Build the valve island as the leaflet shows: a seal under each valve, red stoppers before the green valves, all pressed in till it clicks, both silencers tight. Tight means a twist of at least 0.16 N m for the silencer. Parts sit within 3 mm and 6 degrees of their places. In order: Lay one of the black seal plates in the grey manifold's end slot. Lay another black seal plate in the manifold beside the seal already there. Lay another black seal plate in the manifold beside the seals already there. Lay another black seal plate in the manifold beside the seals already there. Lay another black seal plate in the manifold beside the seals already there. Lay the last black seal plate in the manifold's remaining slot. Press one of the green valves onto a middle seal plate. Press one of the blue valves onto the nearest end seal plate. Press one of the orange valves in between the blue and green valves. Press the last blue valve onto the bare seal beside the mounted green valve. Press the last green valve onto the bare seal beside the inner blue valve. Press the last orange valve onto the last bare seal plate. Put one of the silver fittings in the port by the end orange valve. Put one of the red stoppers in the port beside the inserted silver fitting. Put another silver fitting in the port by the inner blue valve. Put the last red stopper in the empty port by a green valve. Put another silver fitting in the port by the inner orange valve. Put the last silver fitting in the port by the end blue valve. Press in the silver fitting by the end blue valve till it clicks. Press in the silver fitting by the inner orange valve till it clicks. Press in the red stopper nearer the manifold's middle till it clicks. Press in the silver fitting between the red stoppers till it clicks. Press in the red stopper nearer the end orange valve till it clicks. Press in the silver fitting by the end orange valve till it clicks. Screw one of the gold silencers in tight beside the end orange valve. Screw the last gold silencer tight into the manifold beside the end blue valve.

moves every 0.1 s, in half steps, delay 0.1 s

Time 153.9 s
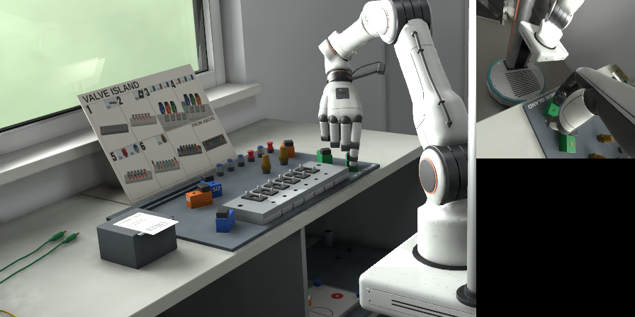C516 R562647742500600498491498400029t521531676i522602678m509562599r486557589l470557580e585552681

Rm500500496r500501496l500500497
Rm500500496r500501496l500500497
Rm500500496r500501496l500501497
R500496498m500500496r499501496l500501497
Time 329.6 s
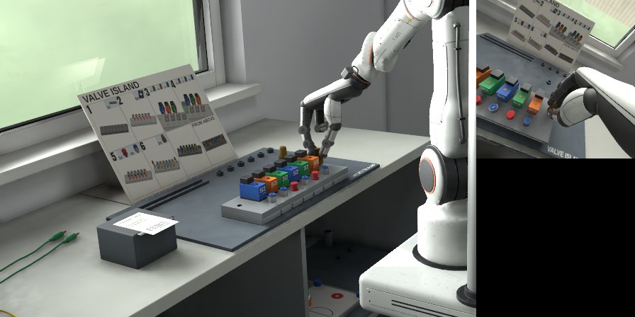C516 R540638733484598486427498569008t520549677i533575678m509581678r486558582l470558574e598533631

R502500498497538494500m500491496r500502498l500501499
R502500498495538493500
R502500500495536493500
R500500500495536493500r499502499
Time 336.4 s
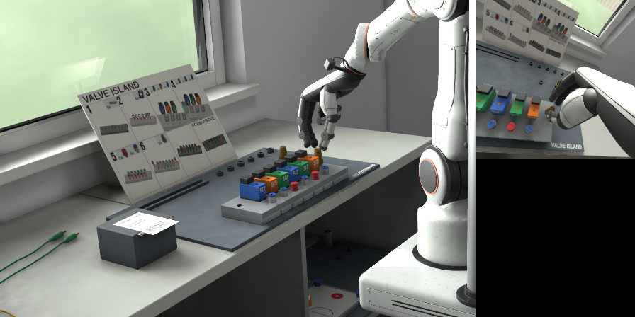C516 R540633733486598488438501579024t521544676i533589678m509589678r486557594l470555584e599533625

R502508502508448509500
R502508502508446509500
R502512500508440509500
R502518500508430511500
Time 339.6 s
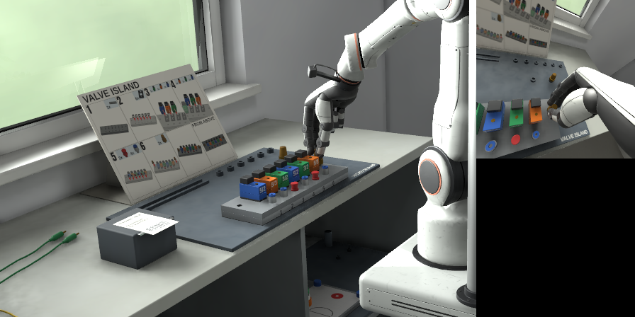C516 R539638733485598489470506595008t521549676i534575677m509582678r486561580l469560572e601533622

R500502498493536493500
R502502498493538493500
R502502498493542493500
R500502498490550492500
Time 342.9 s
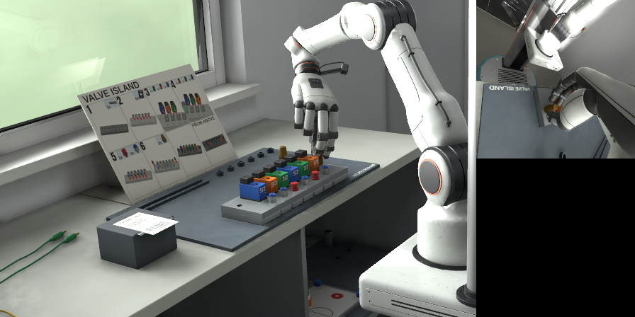C516 R541638734486598485521488403026t521541676i535589678m508588678r486558586l469557576e576554682

R502492498505480503500t500504500i499499500r500500503
R502480500510442508500l500500502
R500472500514414512500t500502500r500500503l500500502
R500474502516400511500r500500503l500500502
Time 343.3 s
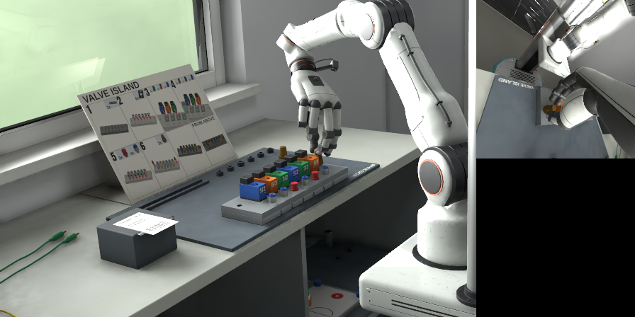C516 R541635734485598485555496417024t521544676i534589678m509589678r486558590l469556582e574552678

R503480504516396511500l501500502
R500488502516392511500r500499502l501500502
R500494500518392511500r500499502
R498496498519394513500l500499501
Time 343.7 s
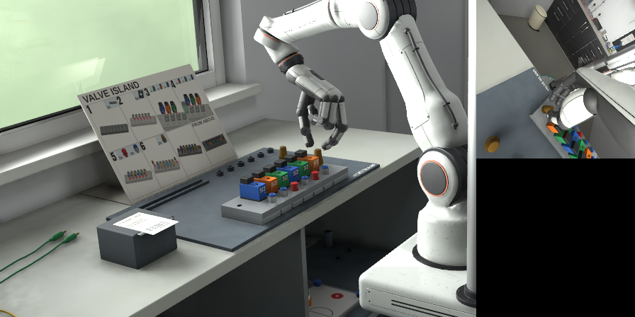C516 R541633735486598485595509472023t521544677i533589678m509589678r486558593l470556584e573546667

R497494496519394513500
R499494496521396513500
R499494496521398513500
R499496496519400513500
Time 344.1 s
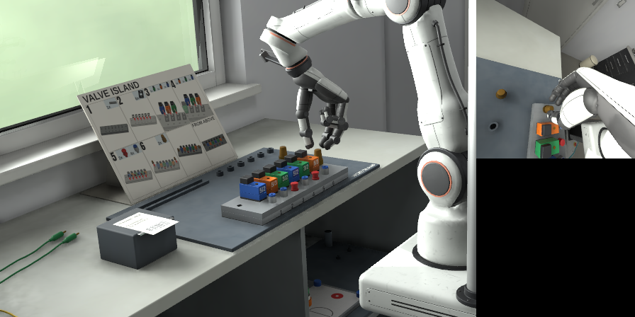C516 R540633735487598486585518549023t521544677i533589678m509589678r486557594l469555585e583537648

R501496496517404513500
R502496498517414513500
R502496498515426514500
R501498496512432512500
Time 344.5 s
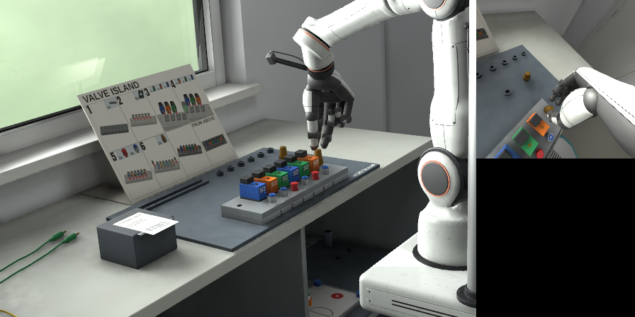C516 R540633734487598487533517593023t521544677i533589678m509589678r486557594l469555585e597533630

R504496497512442510500
R504496499512454508500
R502498500510460508500
R502498500508460509500
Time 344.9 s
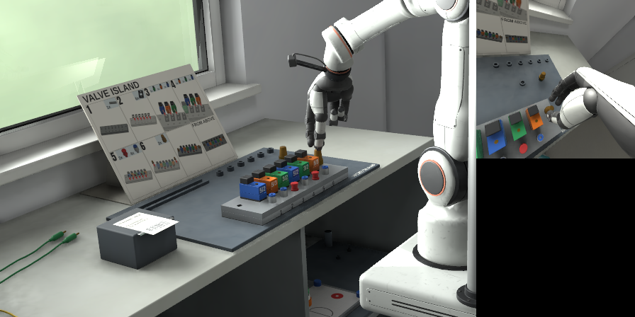C516 R540633734487598488492511599023t521544677i533589678m509589678r486557594l469555585e601533622

R504498499507462507500
R502498500507462507500
R502500500505460507500
R502500500505460507500
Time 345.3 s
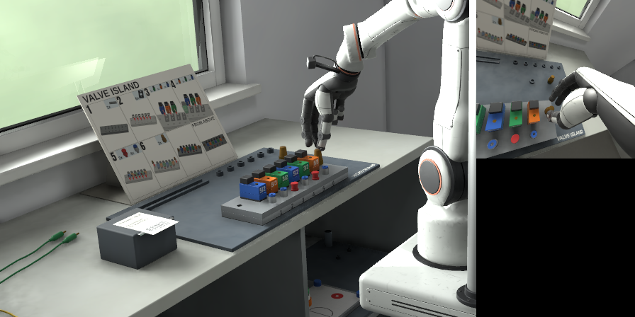C516 R540633733486598488463506593023t521544677i533589678m509589678r486557594l469555585e601533621

R500498498507460507500
R500498498507460507500
R502502498506458509500
R502504500506454509500
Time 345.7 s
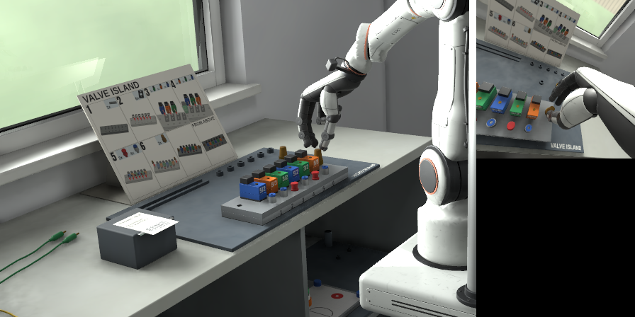C516 R540633733486598488436500577023t521544677i533589678m509589678r486557594l469555585e599533624

R502506502508450509500
R502508502508446509500
R502512500508442509500
R502518500508432511500
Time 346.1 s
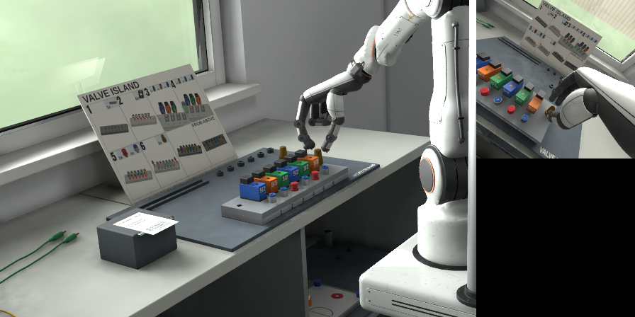C516 R540634733484598489412491547023t521544677i533589678m509589678r486557594l469555585e597533634

R502522502510424510500i500501500
R502518502506442509500t500505500i500496500m500495500
R502508500501474504500i500496500
Rt500505500m500495500
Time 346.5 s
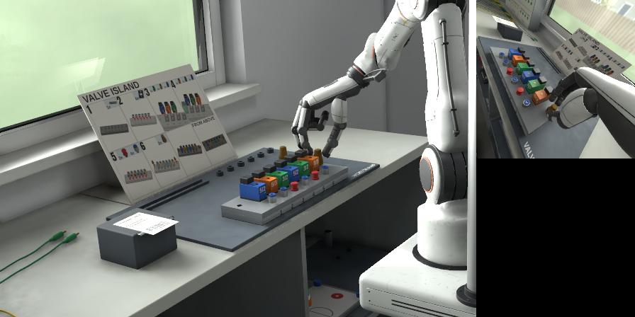C516 R540638733483598488401484502017t521548677i534586678m509585678r486557594l469555585e595536652

Rt500499500i500496500m500495500
R500500500m500495500
Ri500496501m500500499
Ri500496500m500501499
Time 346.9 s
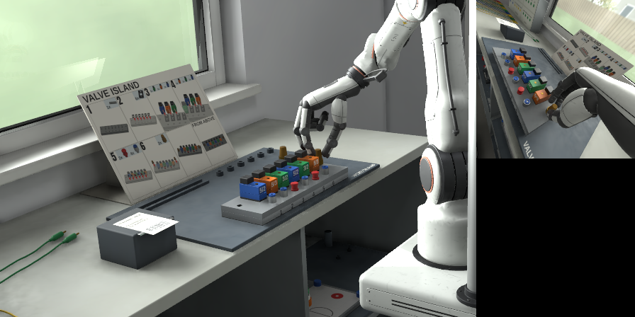C516 R540638733483598487401484502014t521547677i534583678m509582679r486557594l469555585e595537653

Ri500495500
Ri500494500
Ri500495500
Rt500504499i500498499m500499500
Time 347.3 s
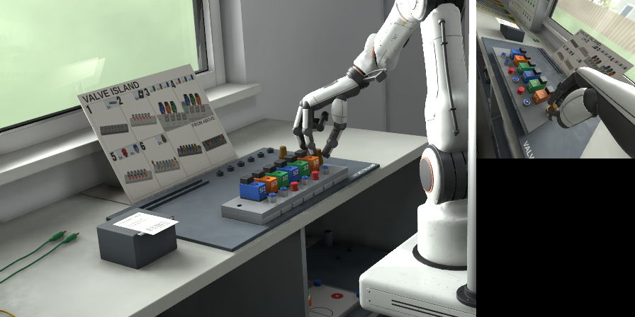C516 R540638733483598487401484503012t521547677i534577679m509583678r486557594l469555585e595537653

Rt501509498i499497498m499496499r500500497l501501498
Rr500500496l501501496
Rt501508498i499496499m500496499r500500496l501501496
R500498498495522497500t501509497i499495498m500496498r500500496l501501496
R498498498491556494500t501510497m500495498r500500496l501501497
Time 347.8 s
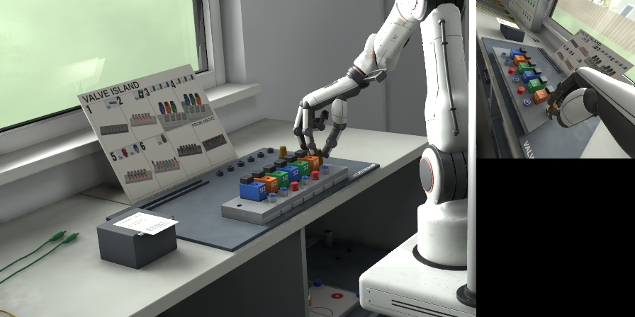C516 R540638733484598487401484503009t521549676i534576678m509582678r486557590l470556581e595537653

R498498498490576492500t501510497r500501496l501501497
R500496498492572491500t501512497m500495498r500501496l500501497
R500496498492562491500t502514496i498495498m500494497r499501496l500501497
R500498498492558491500r499501496l500501497
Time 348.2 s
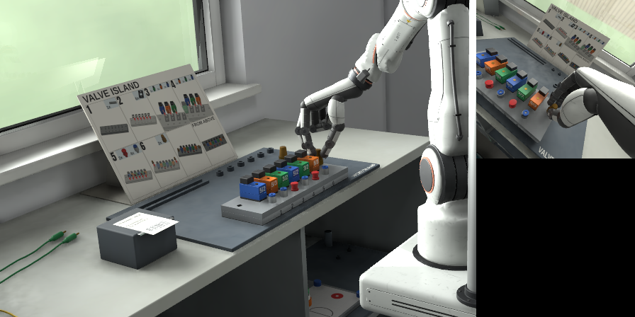C516 R540638733484598487413492548008t521549676i534575677m509582677r486558585l470558577e597534638

R500498498494554491500t502514496i498494498m499493497r499501497l500501497
R500498498497546492500r500502497l500501498
R500498500497538494500
R500498500495536495500
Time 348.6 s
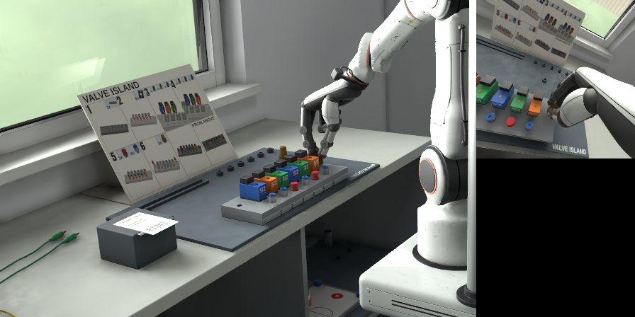C516 R540638733484598487438500578007t521550676i533575677m508582677r486559581l469559573e599533627

R500498500495536493500r499502499
R500498500495536493500
R502500500495536495500
R502500500495536495500
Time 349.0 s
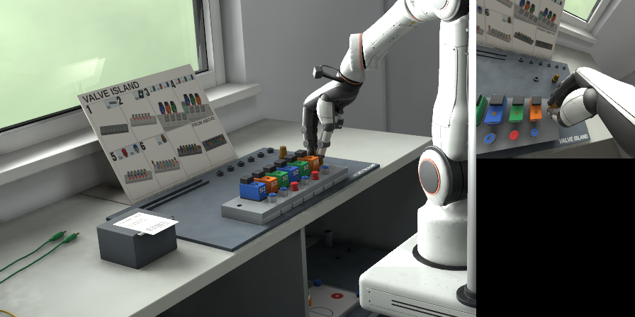C516 R539638733485598488461505592007t521550676i533575677m508582677r485561579l469560572e600533623

R502500500495536493500
R500500500493538493500
R502500500493538493500
R502500500493536493500
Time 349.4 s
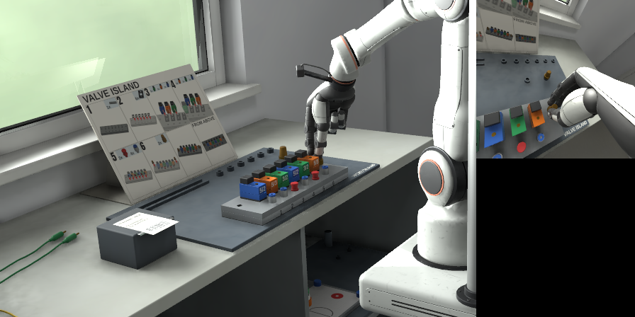C516 R539638733485598489488510599008t521550676i533575677m508583677r485561579l469560572e601533623

R502500500491544494500
R502500500488558492500
R502500500488564490500
R502502500488572488500
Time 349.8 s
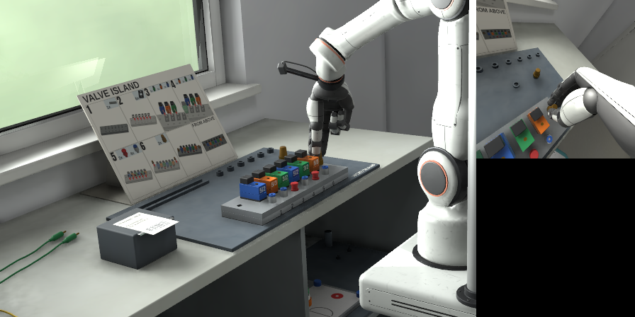C516 R539638734485598489524515596008t521550676i533575677m508583678r485561579l469560572e599533627

R502502500486584488500
R502502502481594487500
R502502502479598487500t500514496i499496499m500491497
R502502500479600487500
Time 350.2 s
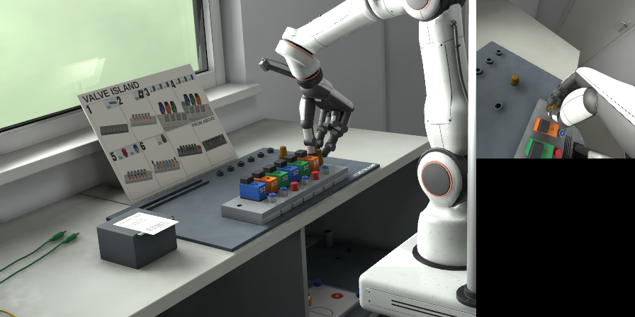C516 R540638734486599490576517562008t521550676i533575677m508583678r485561579l469560572e588534640

R504502499479602487500
R504504499479606487500
R504504499477606488500
R504504497478606490500
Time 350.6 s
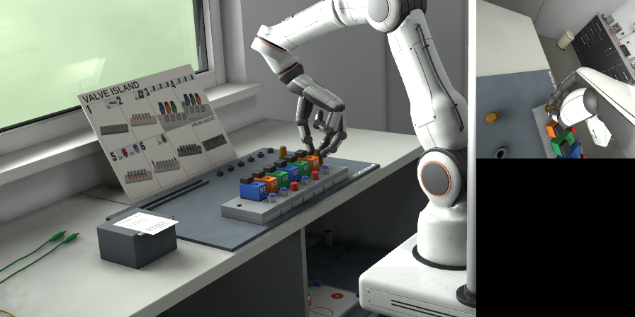C516 R540638734488599489599511488007t521550676i533574678m509582678r485561579l469560572e575542660

R502504498480604491500
R501504496480606489500
R501504496480604491500
R501504496482592493500
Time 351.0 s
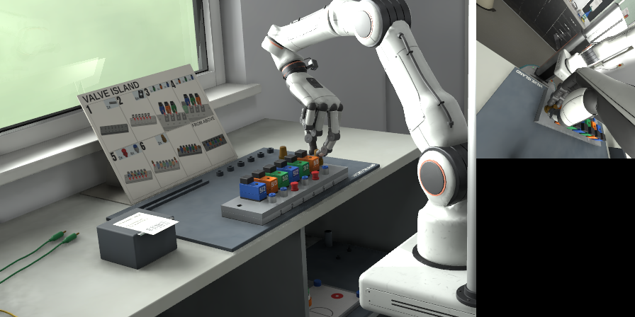C516 R541638734488598487560497420006t520551676i533574678m509582678r485561579l469560572e572552677

R501502496489554498500t503513496m499491495
R499502496
R499502496499502504500
hold
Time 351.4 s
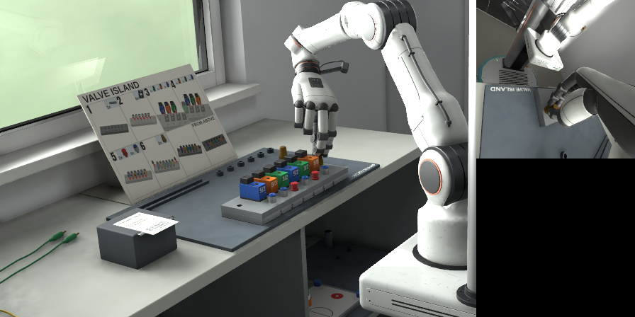C516 R541638734487598486520488403006t520551676i533574678m508583678r485561579l469560572e576554682

Rt502509498i499497499m500493497
Rt501502499i500499499m500498499
Rt500499500i500501500m500501500
Rt500499500i500502500m500501500
Rt500499500i500503500m500502500
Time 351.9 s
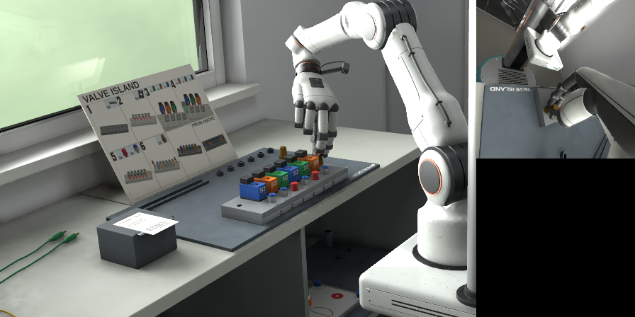C516 R541638734486598485520488403008t520550676i533575677m508583678r485561579l469560572e577554682

Rt500498500i500503500m500503500
Rt500494500i500509501m500506500r500499502l500499502
Rt501493500i500513500m500504500r500498506l501497504
Rt501496500r501495507l501497508
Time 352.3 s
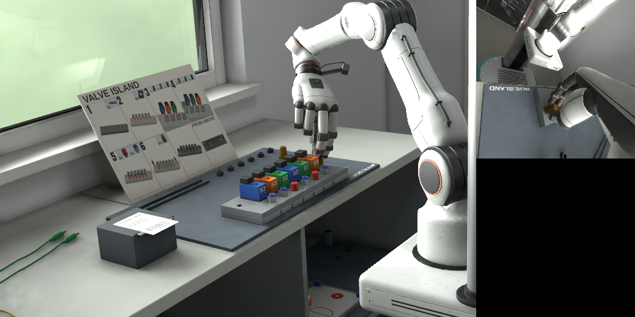C516 R541638734486598485520488403016t520546676i533580678m508587678r485561580l469559573e577554682

Rt501501500i500504500r500498508l500499505
R500496500502490502500r500500505l500500503
R500486500507458505500r500501505l501500502
R500478498512424510500i500499500r500500503l501500502
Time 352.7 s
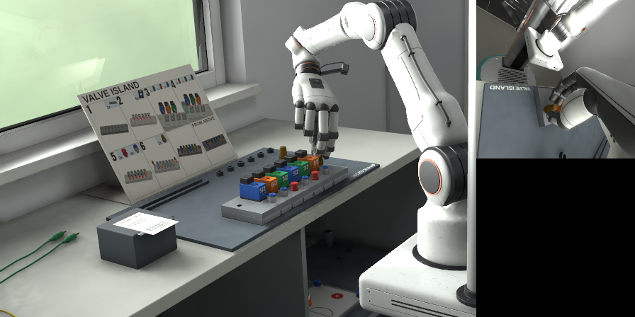C516 R541638734485598485523489403024t521544676i533590678m508589678r486557589l469557580e576554682

R500474500516404511500r500500503l501500502
R500476502516396511500l500500502
R500484502516394511500r500500501
R500492500518392511500l500499502
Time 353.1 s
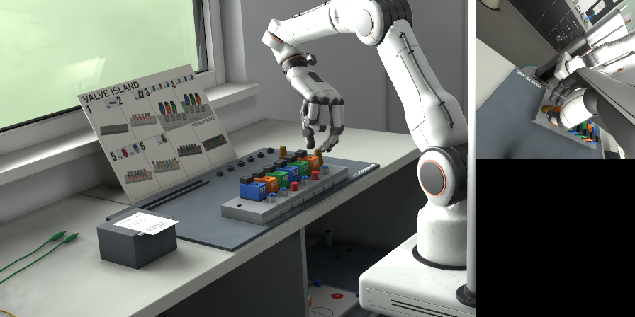C516 R541634734486598485578502437023t521544676i533589678m508589678r486558593l469556583e572550673

R500496498518392511500l501499501
R500496498518394511500
R498496498519396513500
R497494496519396515500
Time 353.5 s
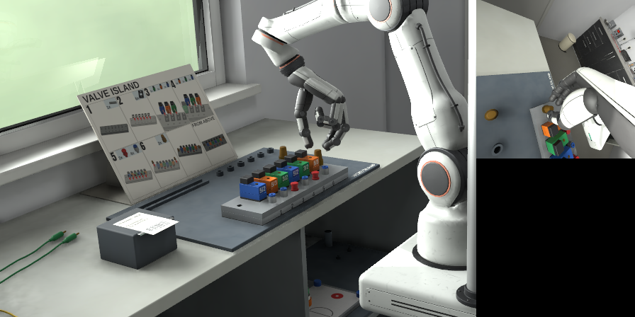C516 R541633735488598486598514513023t521544676i533589678m508589678r486557594l470555584e578540655

R499494496519400513500
R501496496519402513500
R501498496517410513500
R501496496515422514500
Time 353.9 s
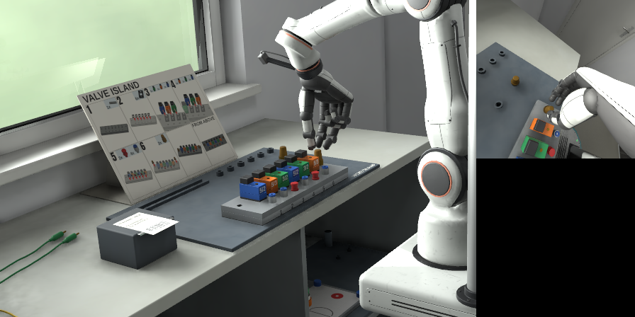C516 R540633735488598487559518579023t521544676i533589678m508589678r486557594l470555584e593533636

R499496496512428512500
R502496498512438510500
R502498500510450510500
R502498500510460508500
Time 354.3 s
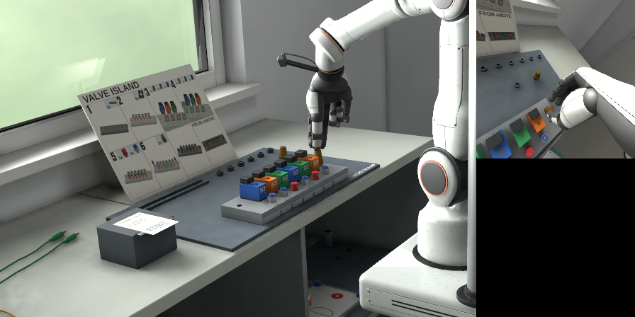C516 R540633734488598487507514599023t521544676i533589678m508589678r486557594l470555584e601533624

R502498500508462509500
R502498500508460509500
R502498502507460507500
R502498500507462507500
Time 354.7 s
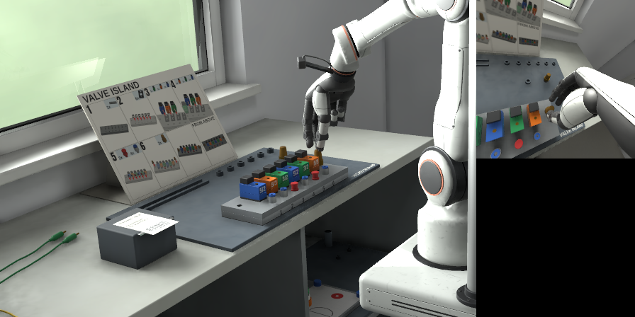C516 R540633733487598488476509597023t521544676i533589678m508589678r486557594l470555584e601533621

R502498498505462507500
R502500498505460507500
R500500498506460509500
R500500498506460509500
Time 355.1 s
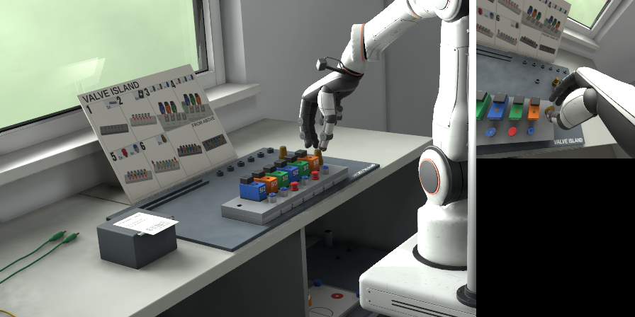C516 R540633733487598488448503585023t521544676i533589678m508589678r486557594l470555584e600533623

R500502500506456509500
R502504502508452509500
R502508502508448509500
R502508502508444509500
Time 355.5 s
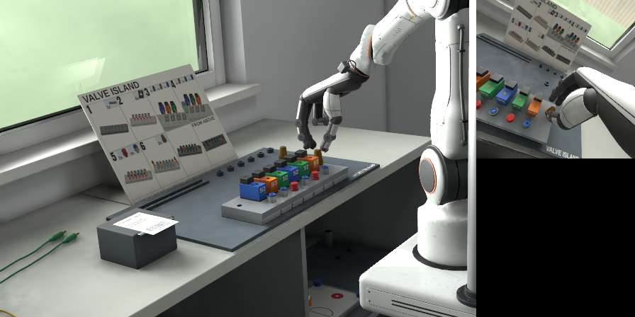C516 R540634732485598489423496563023t521544676i533589678m508589678r486557594l470555584e598533630

R502514502508436509500
R502520502508428511500
R502522502508432511500t500502500i500497500m501495499
R502512500503460506500t500503500i500496500m501494499
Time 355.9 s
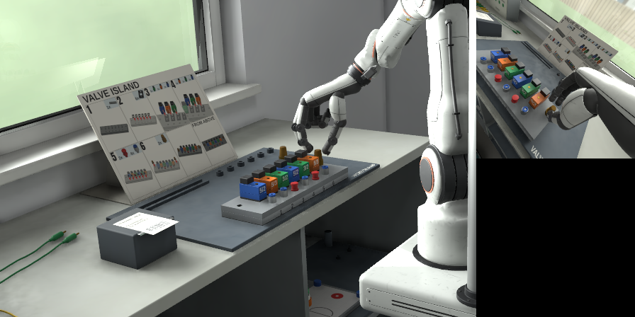C516 R540636732484598489403487520023t521544676i533589678m508589678r486557594l470555584e596535646

R502504500498488502500t500503501i500495500m500495500
Rt500503500i500495500m500496500
Rt500504500i500495500m500495500
Rt500499500i500495500m500498500
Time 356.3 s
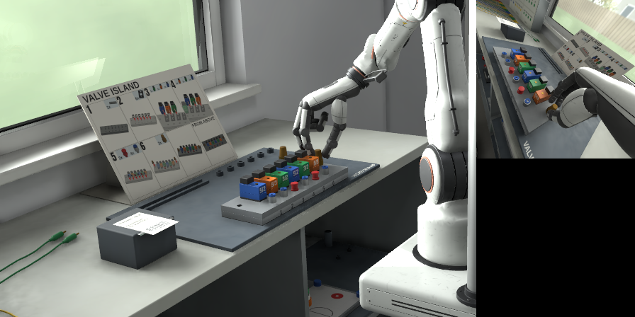C516 R540638733484598488401484502015t521547677i533583678m509583678r486557594l470555584e595537653

Rt500499500i500495500m499500500
Ri500495500
Rt500502500m500499500
Rt501507499i499498499m500496499r500500499l500500499
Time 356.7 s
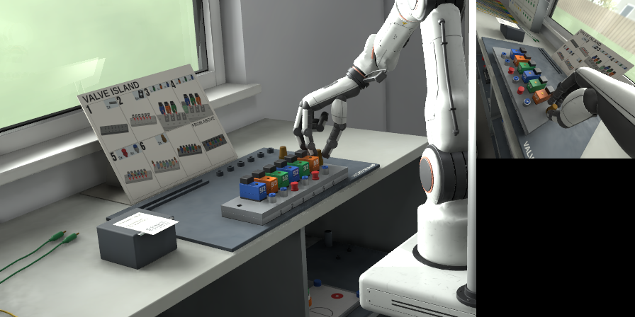C516 R540638733484598487401484502012t521546677i534577678m508582678r486557594l470555584e595537653

Rt501511497i499497498m500494498r500500496l501500496
Rt501511497i499496498m500494497
R500498498500510498500t501511497i499495498m500493497r500500496l501501496
R498498498493542495500r500500496l501501496
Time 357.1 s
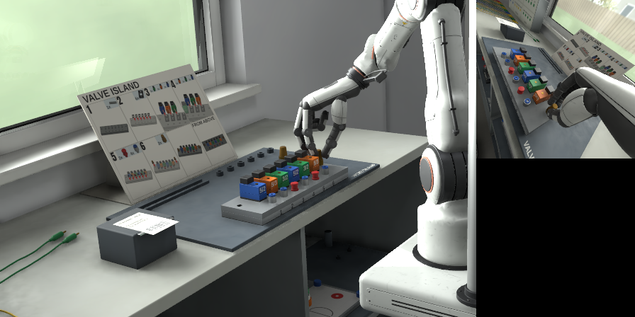C516 R540638733484598487401484503009t521549677i534576678m509581678r486557590l470556581e595537653

R498498498488572492500t501511497r500500496
R500498498490574490500t501513496i499495498m499493497r500501496l500501497
R500498498492564491500t501515496i499494498m499492497r500501496l500501497
R500498498495560493500t501516496r499501496l500501497
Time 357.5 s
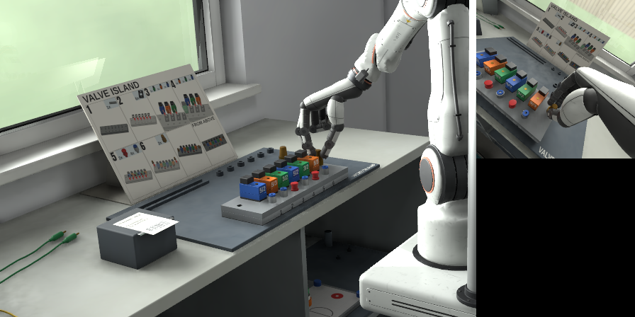C516 R540638733484598487413493549008t521549677i534575677m509581678r486558585l470557576e597534640

R500498498494556491500r499501496l500501497
R500498498494548491500t502516495r499501497
R500500498495542493500t502515495m500491496r500502498l500501499
R500500498497536494500
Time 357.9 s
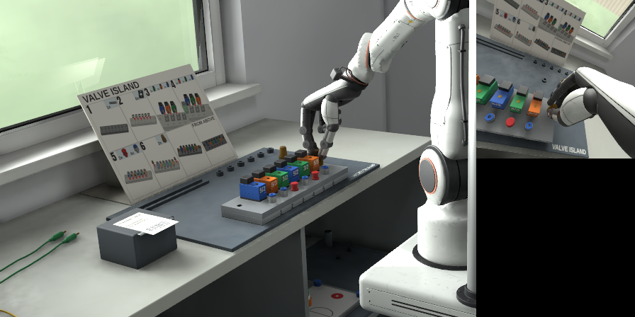C516 R540638733485598487438500579007t521549677i534575677m508581678r486559580l469559573e598533628

R500500498497536494500
R500500498495536495500r499502499
R500500498495536493500
R500500498495536493500
